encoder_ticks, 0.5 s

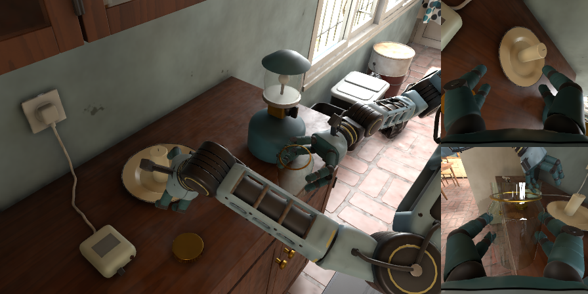R joints 26 -2 -73 95 21 -28 91, 329 301 120, 24 94 -24, 97 -24 4, 70, tips 19 -41 130, 19 45 131, -19 45 131, -19 -41 131. L joints -7 55 25 94 -104 67 -67, 511 505 124, 66 -21 -73, 37 -75 55, 88, tips 18 52 131, 19 -52 131, -19 -52 132, -19 52 131. Torso joints 739. Camera 103 838 661, 49 -58 -65, -76 -65 1
2343,2028,1220,3133,2287,1734,3088,70,19,-41,130,19,45,131,-19,45,131,-19,-41,131,1969,2674,2334,3117,862,2816,1288,88,18,52,131,19,-52,131,-19,-52,132,-19,52,131,739

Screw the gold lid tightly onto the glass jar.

2342,2028,1220,3134,2286,1733,3088,55,19,5,116,19,-22,95,-19,-23,95,-19,22,97,2207,2794,2022,2969,745,3132,1897,88,18,52,131,19,-52,131,-19,-52,132,-19,52,131,739
